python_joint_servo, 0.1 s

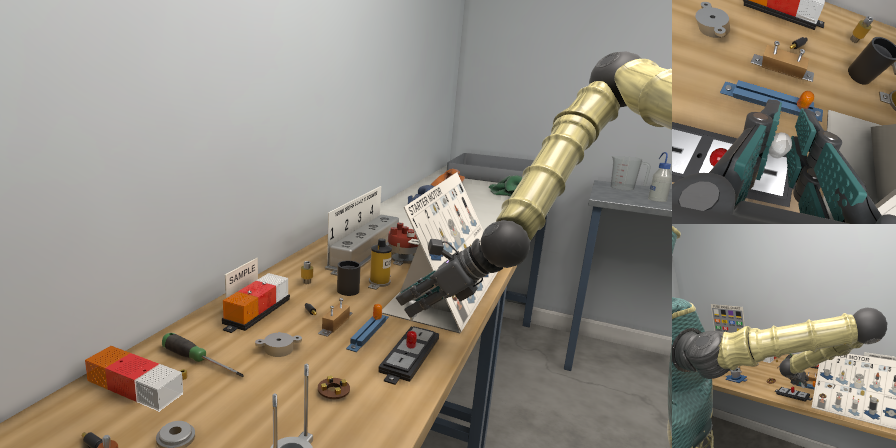R joints 115 63 27 137 9 57 109, 610 -313 952, 73 1 -68, 1 -100 0, 18. Torso joints 772. Camera 284 647 1435, 45 -84 -31, -88 -48 3
arm.servo_j([2.015, 1.097, 0.468, 2.390, 0.149, 0.988, 1.901])
arm.gripper.move(0.018)
torso.move(0.772)

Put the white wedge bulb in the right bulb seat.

arm.servo_j([1.992, 1.109, 0.446, 2.406, 0.097, 1.005, 1.924])
arm.gripper.move(0.009)
